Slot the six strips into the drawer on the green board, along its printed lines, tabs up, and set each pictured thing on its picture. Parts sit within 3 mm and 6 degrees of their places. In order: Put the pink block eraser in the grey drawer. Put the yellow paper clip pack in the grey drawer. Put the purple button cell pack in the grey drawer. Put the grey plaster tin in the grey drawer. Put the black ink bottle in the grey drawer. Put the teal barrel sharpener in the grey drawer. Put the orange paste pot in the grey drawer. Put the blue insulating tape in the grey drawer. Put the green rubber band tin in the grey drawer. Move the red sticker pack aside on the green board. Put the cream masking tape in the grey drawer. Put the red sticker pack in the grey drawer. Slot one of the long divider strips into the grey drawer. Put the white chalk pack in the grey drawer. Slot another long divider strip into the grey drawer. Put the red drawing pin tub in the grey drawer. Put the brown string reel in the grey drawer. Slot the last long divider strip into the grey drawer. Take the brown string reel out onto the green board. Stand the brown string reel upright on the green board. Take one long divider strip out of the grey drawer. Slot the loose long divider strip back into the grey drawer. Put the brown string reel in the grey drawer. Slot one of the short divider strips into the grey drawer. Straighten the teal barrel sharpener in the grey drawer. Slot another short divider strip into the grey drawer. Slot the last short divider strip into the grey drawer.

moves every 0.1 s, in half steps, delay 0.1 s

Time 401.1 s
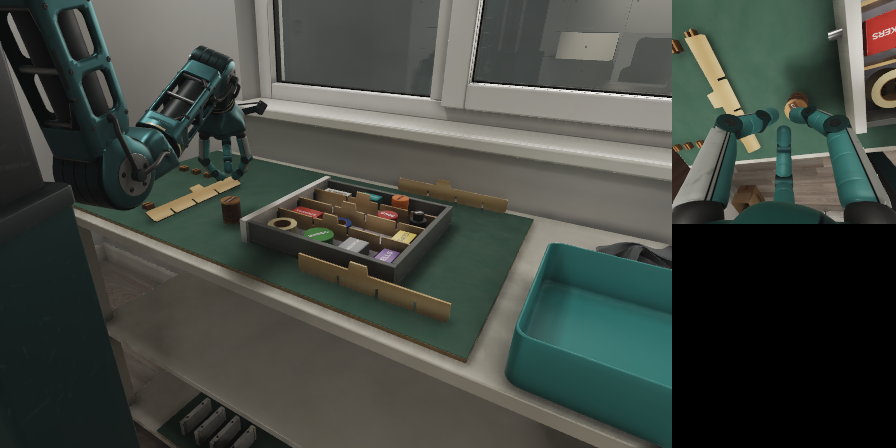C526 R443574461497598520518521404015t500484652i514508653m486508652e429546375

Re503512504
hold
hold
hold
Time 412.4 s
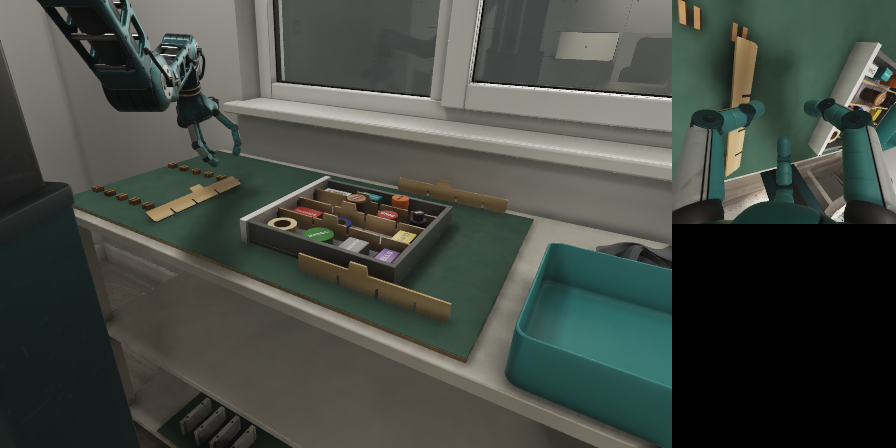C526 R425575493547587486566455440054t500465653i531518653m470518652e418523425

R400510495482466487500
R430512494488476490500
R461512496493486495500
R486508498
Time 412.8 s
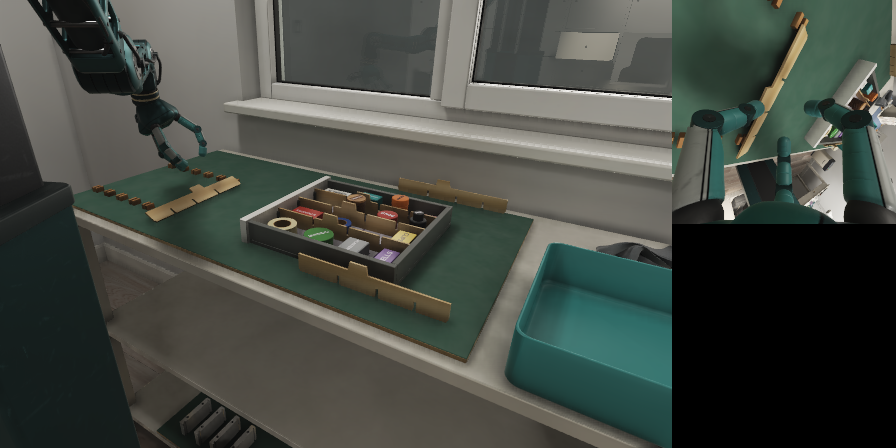C526 R410578492557581487571444457054t500465653i531518653m470518652e408517428

hold
hold
R500500500500500500500
hold
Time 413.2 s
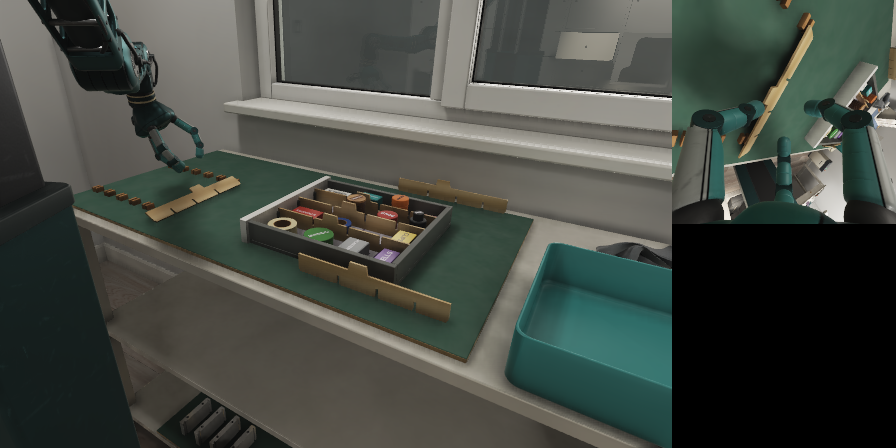C526 R410578492557582487571444458054t500465653i531518653m470518652e407517428

R500498502e500514500
Re502526500
Re500534500
Re500534500
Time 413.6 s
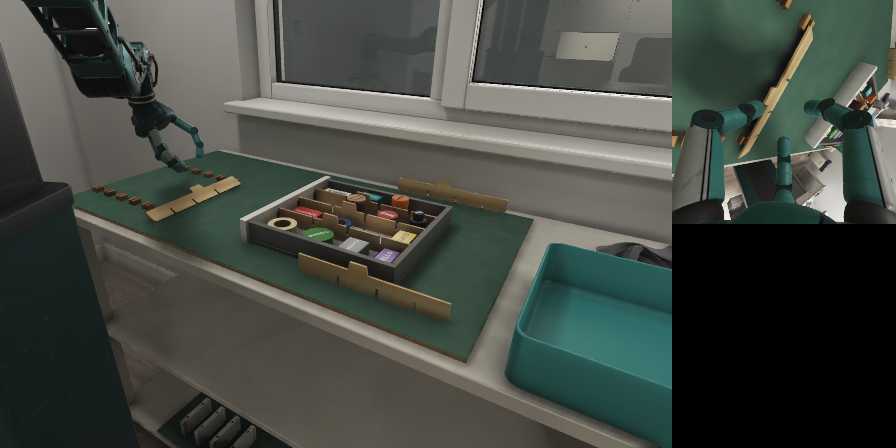C526 R410578492557582488571444458054t500465653i531518653m470518652e407521428

Re500536500
Re498536502
R500500500e499532504
Re499528504
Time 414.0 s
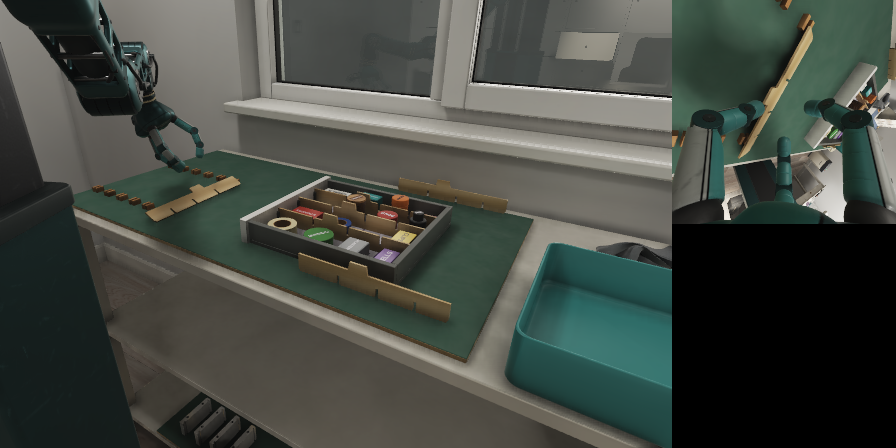C526 R410578492557582488571444458054t500465653i531518653m470518652e407529428

R500500500e498520502
Re498512502
hold
hold
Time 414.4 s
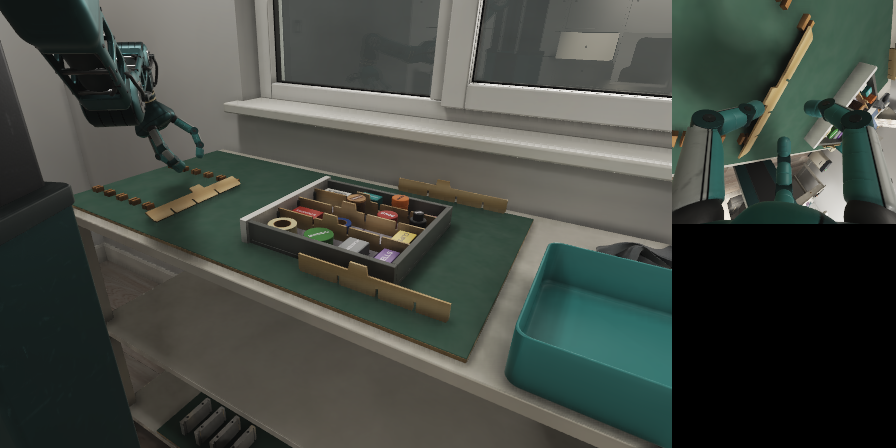C526 R410578492557582488571444458054t500465653i531518653m470518652e407532429

hold
hold
R500504500t500503500i496498499m503498500
R500506500t500509500i491495499m508496500
R500510500500500498500t500502499i496498499m503498499
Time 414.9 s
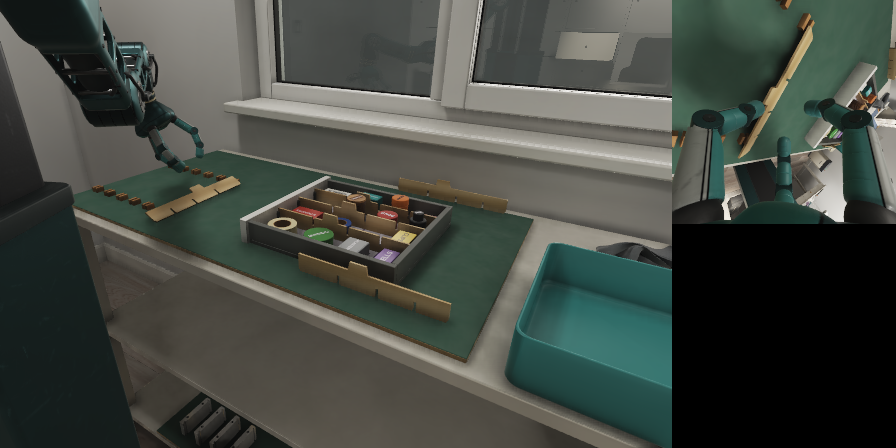C526 R410578492557581487571444458050t500467653i529517653m471517652e407531429

R500512500t500509497i488493496m512493496
R500514502500500498500t500504500i498499500m503498500
R500514502t500502501i498499501
R500514500500500498500t500501502i501500502m499500502
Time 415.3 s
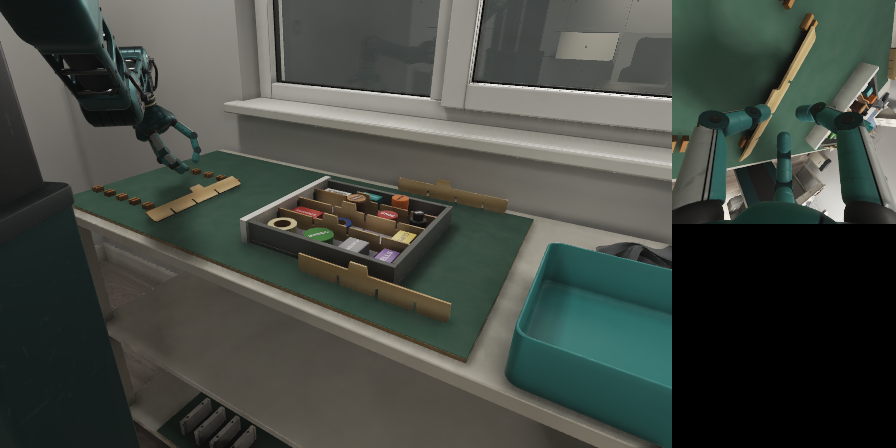C526 R410581492558581487570443458033t500475651i521512651m479512651e407531429

R500514500500500498500t500506498i492496497m508496497
R500514500t500502500i499499500m501499500
R500516502500500498500t500505498i494497498m505497498
R506530499t500498501i503502502m497502502
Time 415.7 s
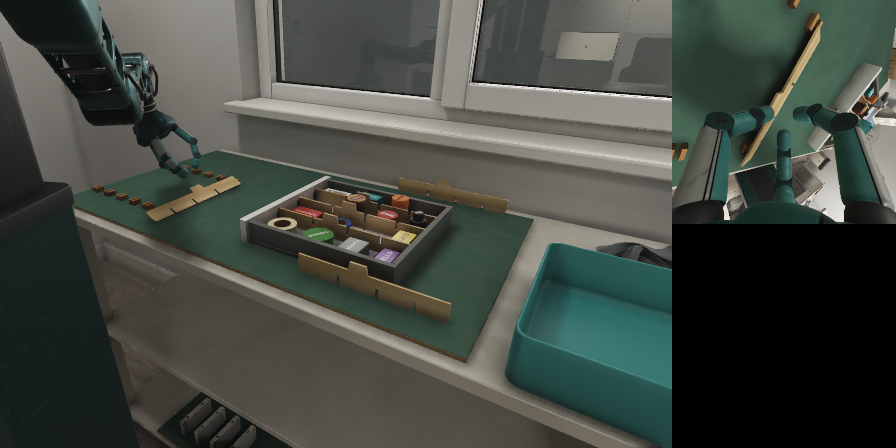C526 R410584492559580487570442458026t500477652i518511651m482511651e406531429

R510542499
R516542496
R518532497
R516522496
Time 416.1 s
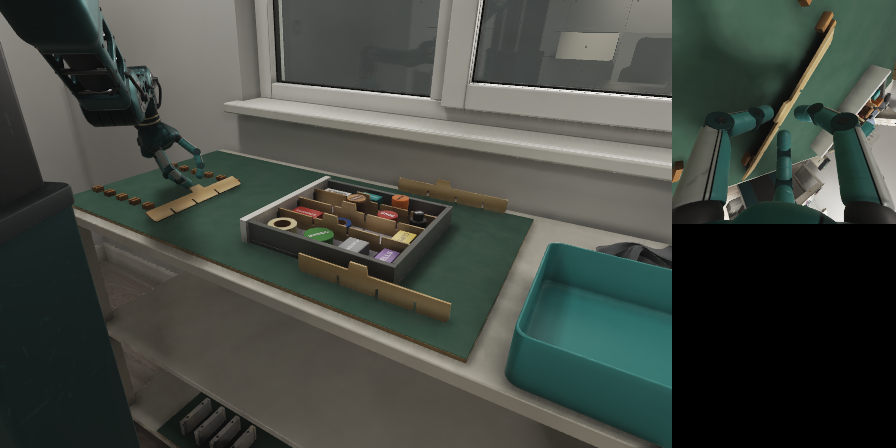C526 R413592492559579486569441458031t500476652i520512652m480512652e408532428

R510512497
R504504499
hold
R500500500
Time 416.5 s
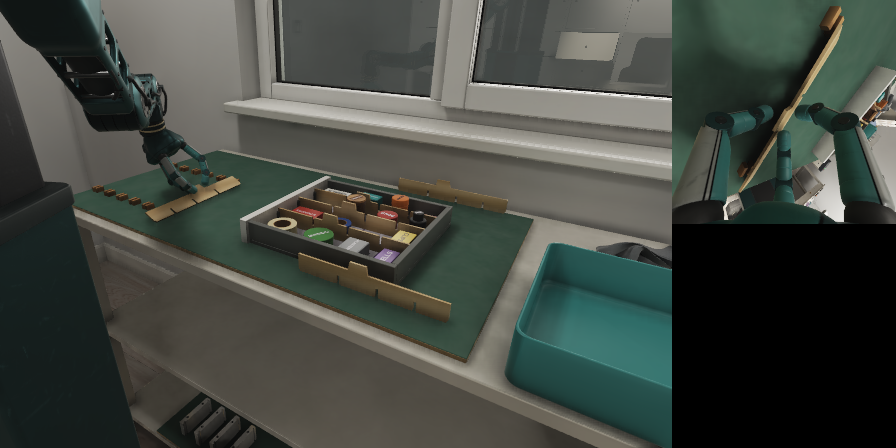C526 R414593491559580487569441458031t500476652i521512652m479512652e409533428

hold
Rt500502500i498499500m502499500
Rt500504500i496498500m504498500
Rt500504500m504497500
Rt500504500i496497500m504497500
Rt500504500i496498500m504497500
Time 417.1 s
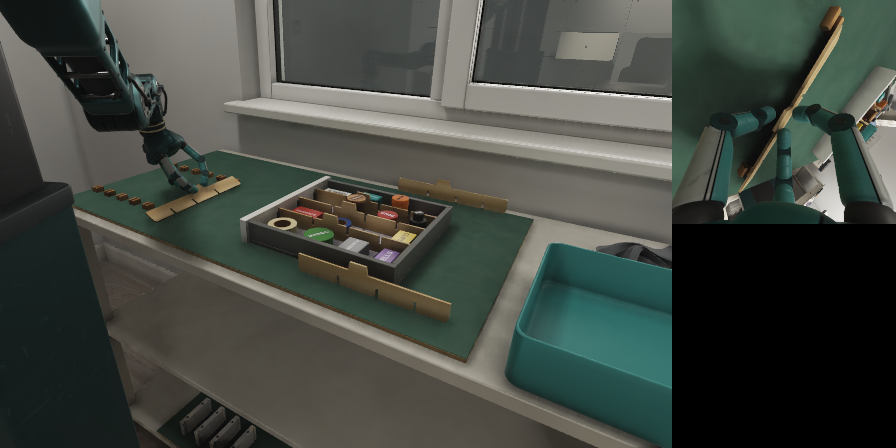C526 R414593491559580487569441458022t500481652i517510652m483510653e409533428

Rt500504500i496497500m505497500
Rt500504500i496497500m505497500
Rt500499500i495497500m506497499
Rt500499500i495497500m507496499
